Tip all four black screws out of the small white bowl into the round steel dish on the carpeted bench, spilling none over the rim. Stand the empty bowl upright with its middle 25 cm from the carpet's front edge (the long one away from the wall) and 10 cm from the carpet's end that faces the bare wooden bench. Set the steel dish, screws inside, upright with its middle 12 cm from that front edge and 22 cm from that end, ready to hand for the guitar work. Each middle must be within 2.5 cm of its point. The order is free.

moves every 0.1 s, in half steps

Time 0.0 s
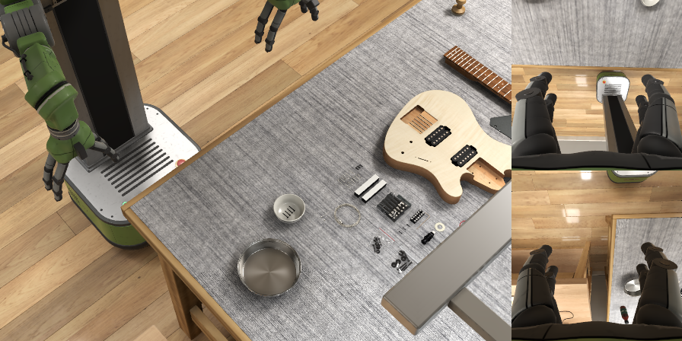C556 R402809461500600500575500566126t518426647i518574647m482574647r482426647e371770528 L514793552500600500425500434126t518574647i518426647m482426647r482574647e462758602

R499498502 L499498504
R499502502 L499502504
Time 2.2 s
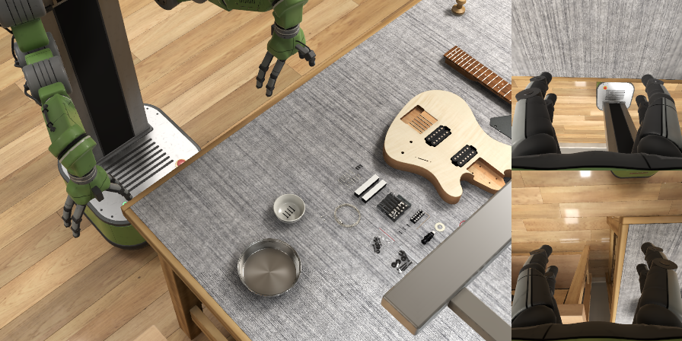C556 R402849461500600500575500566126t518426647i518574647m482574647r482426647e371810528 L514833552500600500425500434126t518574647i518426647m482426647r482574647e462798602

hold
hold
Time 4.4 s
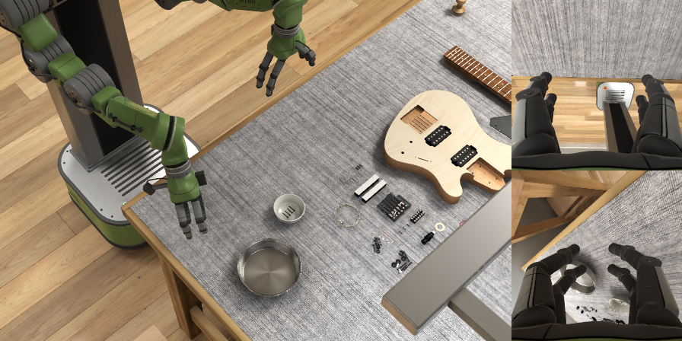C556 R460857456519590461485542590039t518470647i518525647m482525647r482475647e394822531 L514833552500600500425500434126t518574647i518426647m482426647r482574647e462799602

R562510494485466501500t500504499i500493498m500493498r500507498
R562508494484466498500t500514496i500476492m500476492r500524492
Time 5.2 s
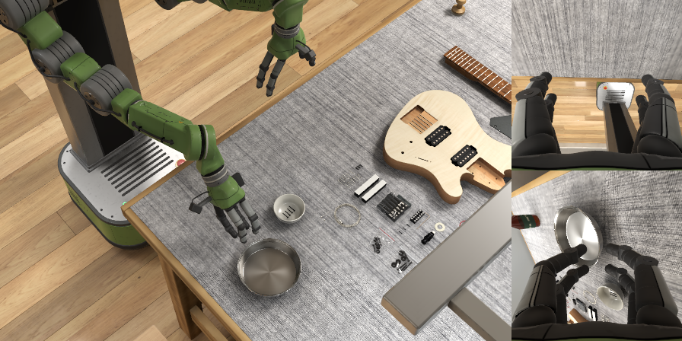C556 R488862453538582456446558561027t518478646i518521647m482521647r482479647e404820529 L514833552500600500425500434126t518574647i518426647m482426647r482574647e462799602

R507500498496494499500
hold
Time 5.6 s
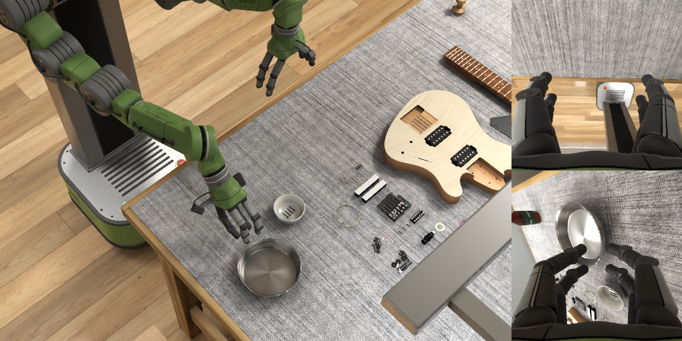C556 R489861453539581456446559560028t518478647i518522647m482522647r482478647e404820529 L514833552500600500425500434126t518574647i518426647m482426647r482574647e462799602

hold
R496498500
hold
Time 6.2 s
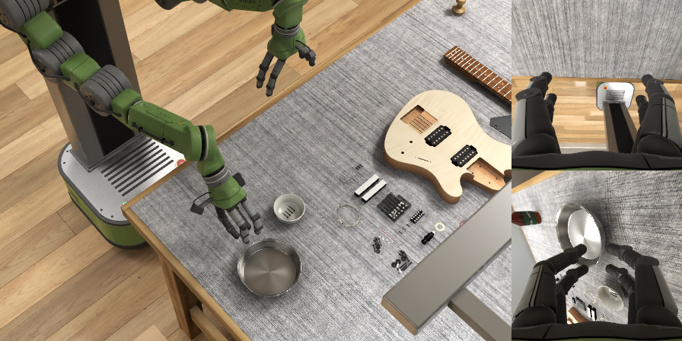C556 R488861452539581456446559560028t518478647i518522647m482522647r482478647e404820529 L514833552500600500425500434126t518574647i518426647m482426647r482574647e462799602

R499526487
R500536483
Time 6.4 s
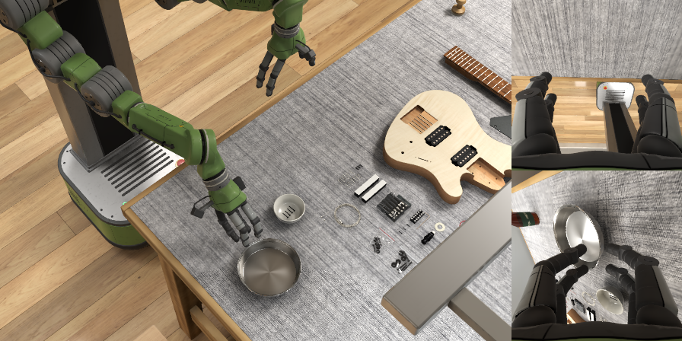C556 R488864451539581456446559560028t518478647i518522647m482522647r482478647e404820528 L514833552500600500425500434126t518574647i518426647m482426647r482574647e462799602

R503538482
R506534485
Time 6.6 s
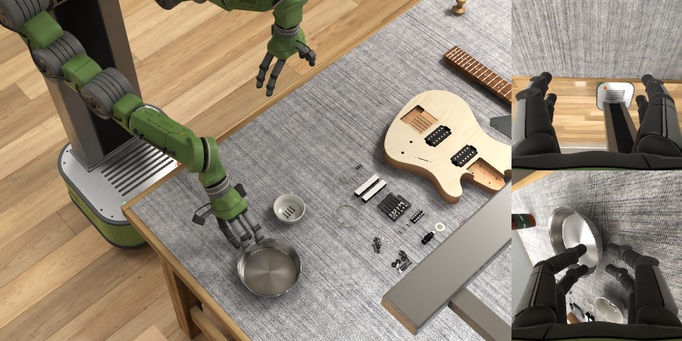C556 R489869449539581456446558561028t518478647i518522647m482522647r482478647e405820526 L514833552500600500425500434126t518574647i518426647m482426647r482574647e462799602

R506526489t500502500i500498500m500498500r500502500
R504522495t500504499i500493498m500493498r500507498
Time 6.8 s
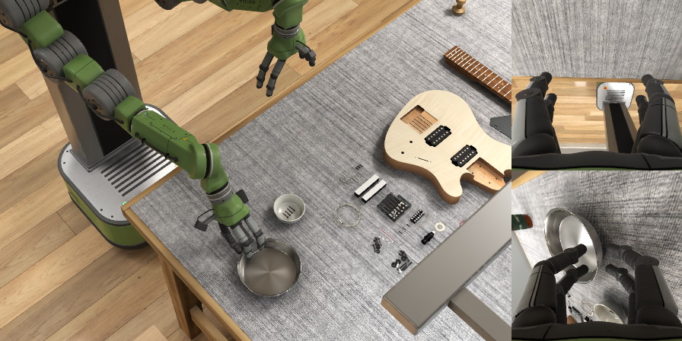C556 R490872447539581456446559561027t518478647i518522647m482522647r482478647e406820525 L514833552500600500425500434126t518574647i518426647m482426647r482574647e462799602

R503516497t500502500i500498500m500498500r500502500
Rt500505499i500492498m500492498r500508498
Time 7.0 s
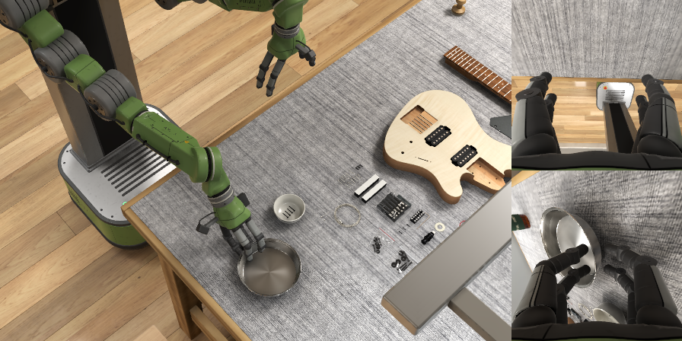C556 R491874447539581456446559560021t518481646i518518646m482518646r482482646e407820524 L514833552500600500425500434126t518574647i518426647m482426647r482574647e462799602

Rt500500501i500502501m500502501r500498501
hold
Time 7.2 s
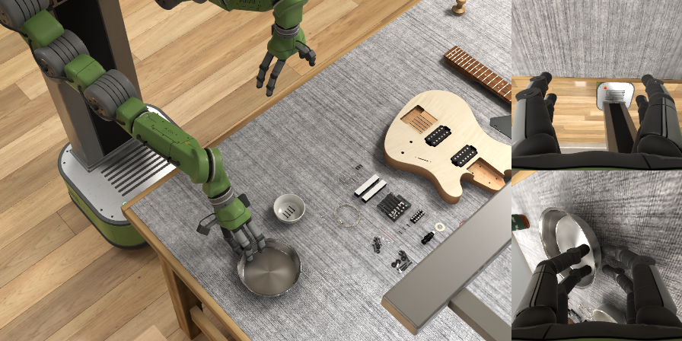C556 R491875446539581456446559560017t518483646i518516646m482516646r482484646e407820524 L514833552500600500425500434126t518574647i518426647m482426647r482574647e462799602

Rt500501501i500499501m500499501r500501501
R497498501t500505500i500496500m500496500r500504500
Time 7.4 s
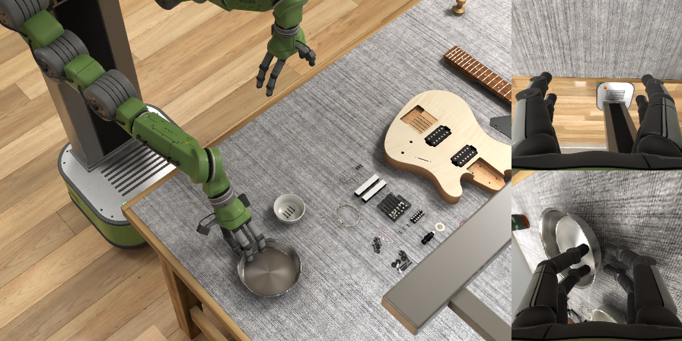C556 R491875447539581456446559560021t518482647i518518647m482518647r482482647e407820524 L514833552500600500425500434126t518574647i518426647m482426647r482574647e462799602

Rt500506500i500495500m500495500r500505500
Rt500506500i500495500m500495500r500505500
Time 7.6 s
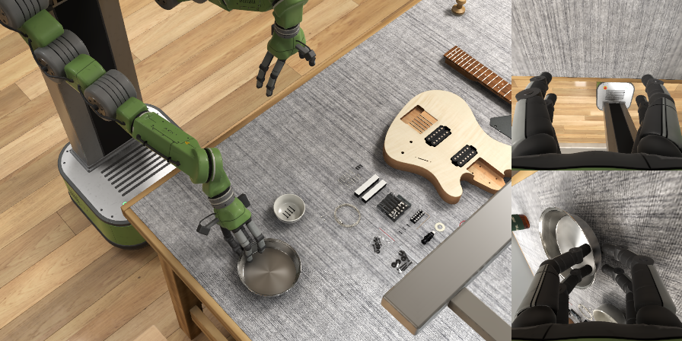C556 R491875446539581456446559560013t518486647i518515647m482515647r482485647e407819524 L514833552500600500425500434126t518574647i518426647m482426647r482574647e462799602

Rt500505500i500495500m500495500r500505500
Rt500506500i500495500m500495500r500505500
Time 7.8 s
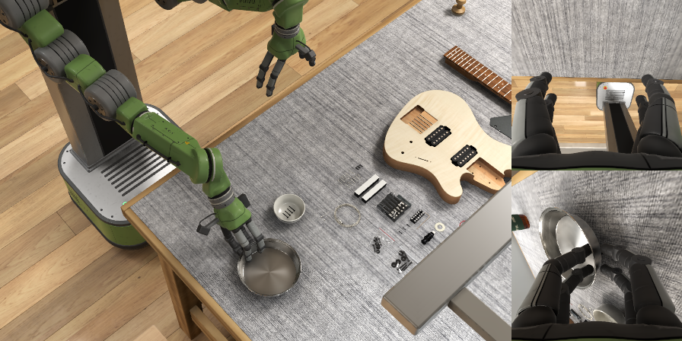C556 R491875446539581456446559560007t518489647i518512647m482512647r482488647e407819524 L514833552500600500425500434126t518574647i518426647m482426647r482574647e462799602

Rt500506500i500495500m500495500r500505500
Rt500501500i500495500m500499500r500505500
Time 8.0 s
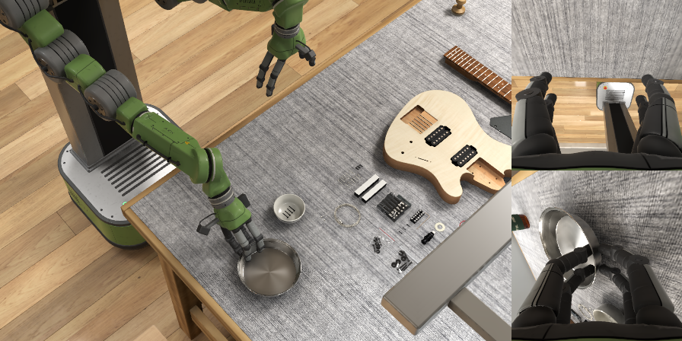C556 R491874446539581456446559560002t518492648i518510647m482510647r482491647e407819524 L514833552500600500425500434126t518574647i518426647m482426647r482574647e462799602

Rt500500499i500499500r500505500
Rt500514493i500483491m500482491r500516491
Rt500524487i500470482m500469482r500529482
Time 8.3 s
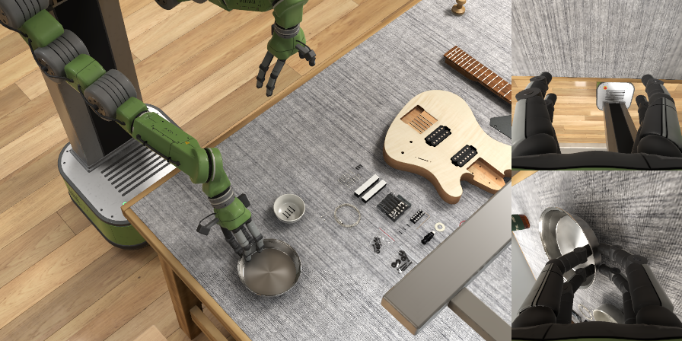C556 R491875446539581456446559560001t518492647i518509647m482509647r482493647e407819524 L514833552500600500425500434126t518574647i518426647m482426647r482574647e462799602

Rt500525486i500468479m500467480r500531479
hold
Rt501527484i500466477m500465477r500534477
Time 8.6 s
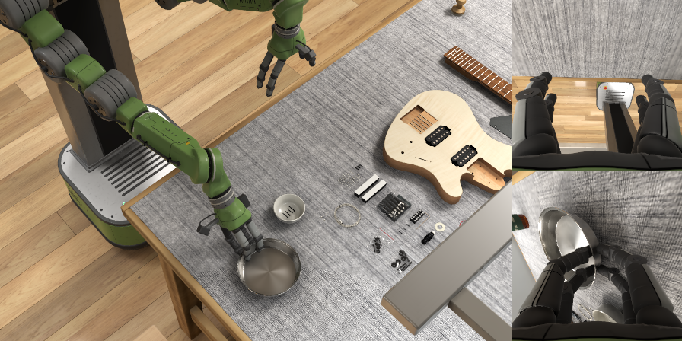C556 R491875446539581456446558560000t518494646i518507646m482508646r482494646e407819524 L514833552500600500425500434126t518574647i518426647m482426647r482574647e462799602

Rt501529481i500463473m500462473r500537472
Rt501532478i500460469m500459469r500540468
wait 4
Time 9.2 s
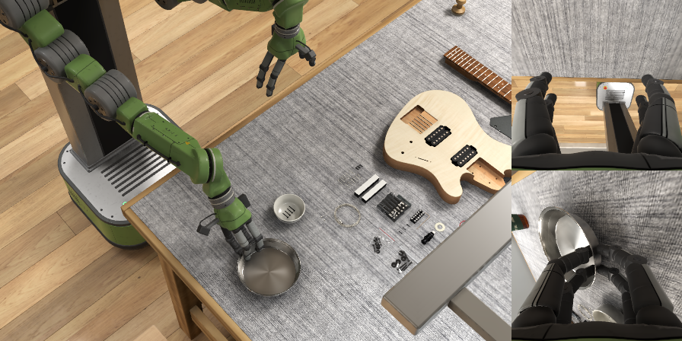C556 R491875446539581456446558561000t518494646i518507645m482507646r482494646e407819524 L514833552500600500425500434126t518574647i518426647m482426647r482574647e462799602

R495494502
Rt501529481i500462473m500462473r500537472
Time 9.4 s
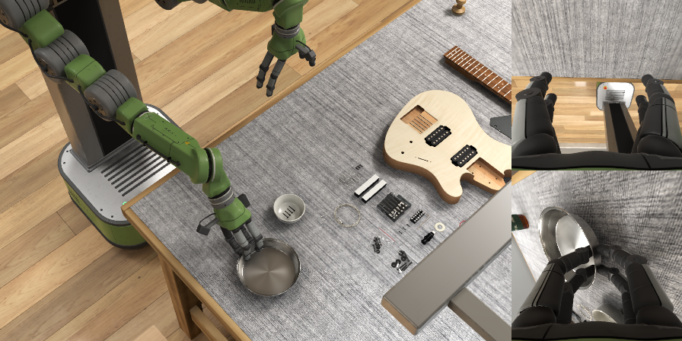C556 R491875447539581456446558561000t518494646i518507645m482507646r482494646e407819524 L514833552500600500425500434126t518574647i518426647m482426647r482574647e462799602

Rt501523486i500469481m500469481r500531480
Ri500470481r500530480
Rm500470481
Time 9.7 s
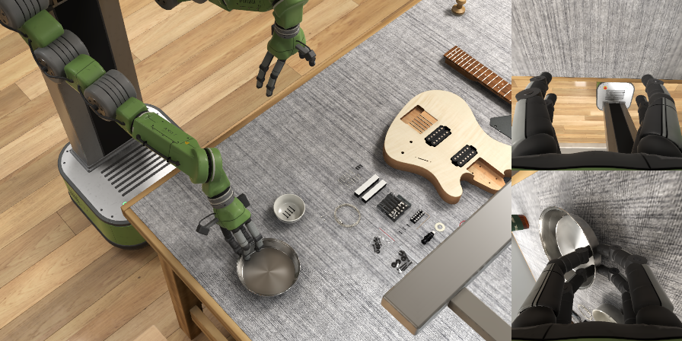C556 R490875447539581456446558561000t518494646i518507646m482508646r482494646e407820524 L514833552500600500425500434126t518574647i518426647m482426647r482574647e461799602

R497488501
R497476501e503486499
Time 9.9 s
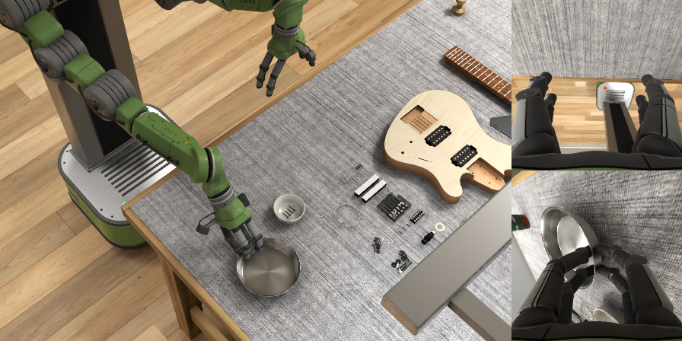C556 R491873446539581456446558561000t518494646i518507646m482508646r482493646e407819524 L514833552500600500425500434126t518574647i518426647m482426647r482574647e461799602

R497462503
R496448509t501525485i500468479m500468480r500532478
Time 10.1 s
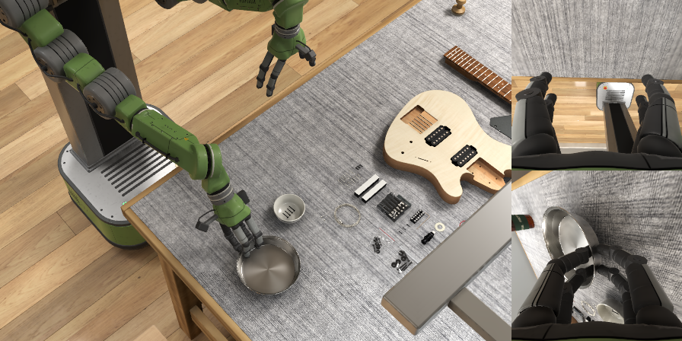C556 R490869447539581456446558561000t518494646i518507646m482507646r482493646e407818524 L514833552500600500425500434126t518574647i518426647m482426647r482574647e461798602

R493448519t501528482i500464475m500464476r500536473
R491460531t501530480i500461471m500461472r500539469
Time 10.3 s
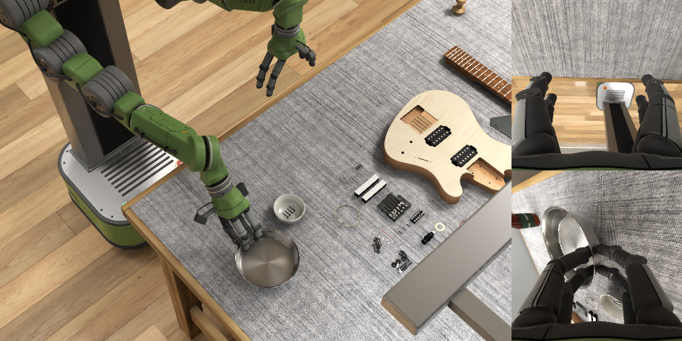C556 R490864449539581456446558561000t518494646i518507646m482507645r482493646e406817525 L514833552500600500425500434126t518574647i518426647m482426647r482574647e461798602

R491478531t501531478i500459469m500460470r500541467
R494490517
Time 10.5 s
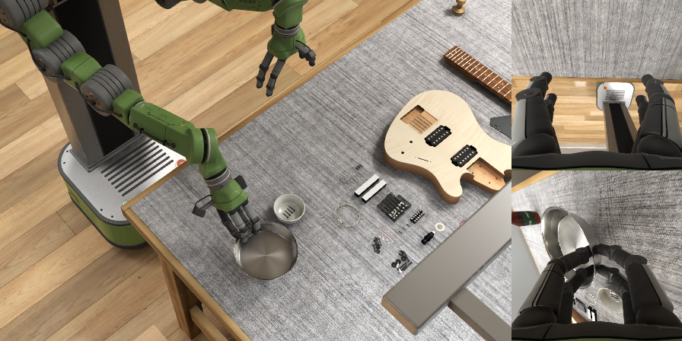C556 R489862452539581456446558561000t518494646i518507646m482507645r482494646e405819528 L514833552500600500425500434126t518574647i518426647m482426647r482574647e461798602

hold
R497496501
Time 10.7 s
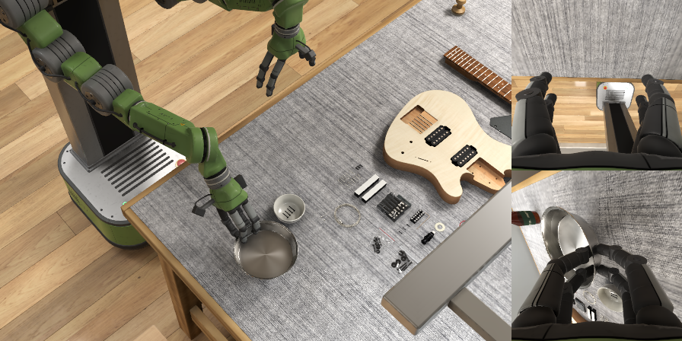C556 R489862452539581456446558561000t518494646i518507646m482507645r482494646e405819528 L514833552500600500425500434126t518574647i518426647m482426647r482574647e462798602

hold
R494496517499506497500e502520507
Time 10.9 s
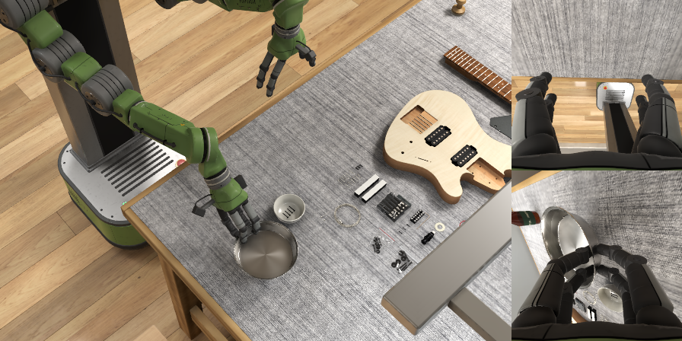C556 R489862452538581456446558561000t518494646i518507646m482507645r482494646e405819528 L514833552500600500425500434126t518574647i518426647m482426647r482574647e462798602

R490496543499516497500
R485498569498524499500
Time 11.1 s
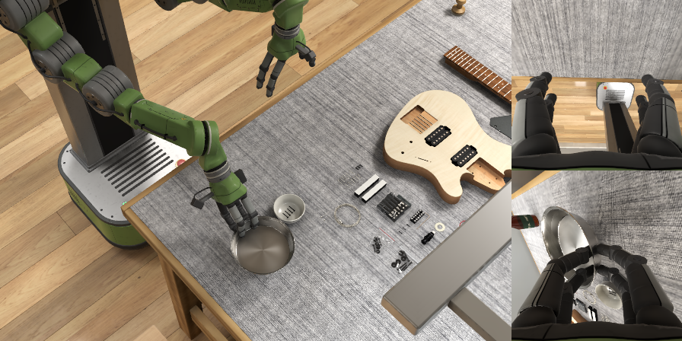C556 R488862458536581454451559565000t518494646i518507646m482507645r482494646e404823531 L514833552500600500425500434126t518574647i518426647m482426647r482574647e462799602

R479496588498530499500
R478500599498534499500
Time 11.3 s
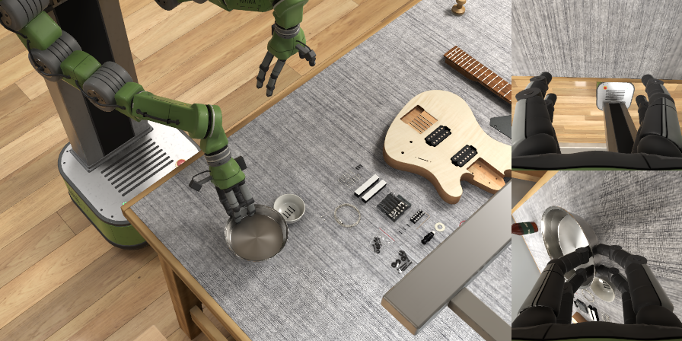C556 R485862468530581449459559570000t518494646i518507646m482507645r482494646e403827538 L514833552500600500425500434126t518574647i518426647m482426647r482574647e462798602

R478502603498538499500
R476504602500538500500
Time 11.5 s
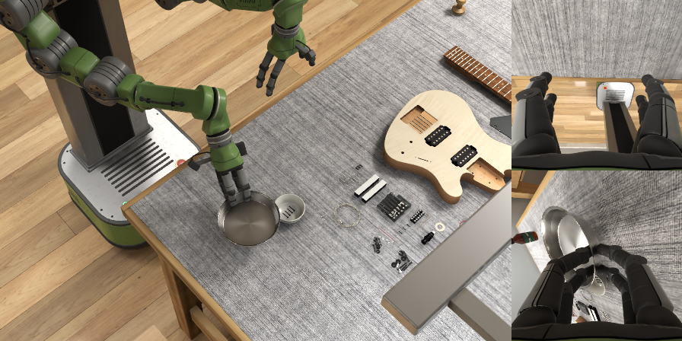C556 R483863479523581445470559575000t518494646i518507646m482507645r482494646e401830545 L514833552500600500425500434126t518574647i518426647m482426647r482574647e462798602

R476504602500538500500
R478504599500536500500
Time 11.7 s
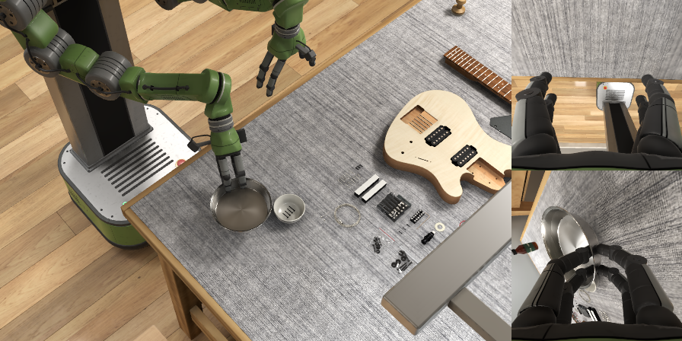C556 R480864489515581443481559578000t518494646i518507646m482507645r482494646e401832551 L514833552500600500425500434126t518574647i518426647m482426647r482574647e462799602

R480504593499534502500
R481506585499530502500
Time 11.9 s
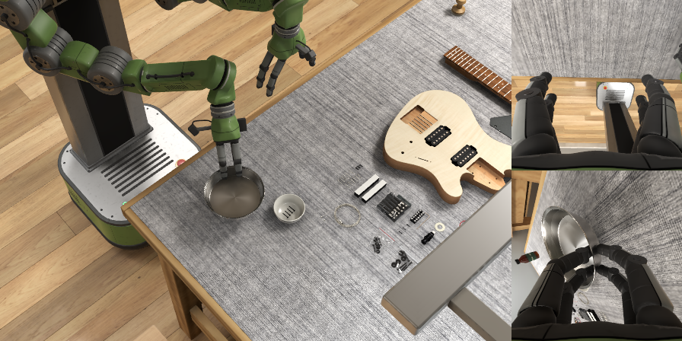C556 R478864499508581442490559580000t518494646i518507646m482507645r482494646e401833556 L514833552500600500425500434126t518574647i518426647m482426647r482574647e462799602

R482508577500524500500
R482514566500516500500
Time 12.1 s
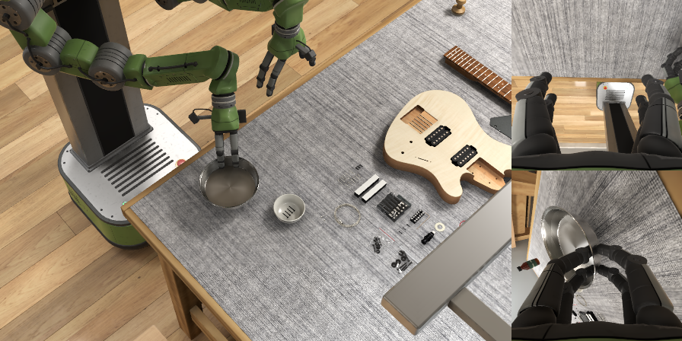C556 R476866507504581441496559581000t518494646i518507646m482507645r482494646e401833559 L514833552500600500425500434126t518574647i518426647m482426647r482574647e462799602

R484518554
R487524540
